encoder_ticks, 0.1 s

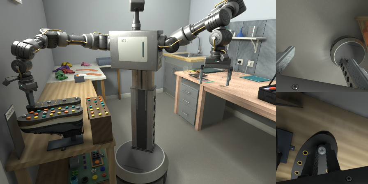R joints 100 35 -118 61 -75 18 134, 627 -420 203, 0 0 -100, -31 -95 0, 16. L joints -12 122 5 120 -66 23 130, 366 516 328, 0 0 -100, 0 -100 0, 110. Torso joints 803. Base. Camera 1236 421 569, -89 -31 -34, -33 95 -1
3191,2444,707,2739,1196,2251,3577,16,1913,3439,2108,3413,1295,2308,3524,110,803,0,0,2048

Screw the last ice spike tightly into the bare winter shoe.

3176,2452,748,2733,1176,2226,3836,7,1913,3439,2108,3413,1295,2307,3525,110,803,0,0,2048
